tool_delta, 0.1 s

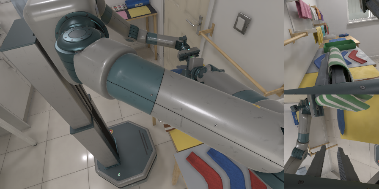R 133 544 581, -24 58 78, -13 78 -62, 30. L 272 632 686, 29 3 -96, -96 0 -29, 3. Base. Camera 1641, -7 77 63, 100 9 0

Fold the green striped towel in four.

R508498490496498486500 L500500500500500500503 B500500500
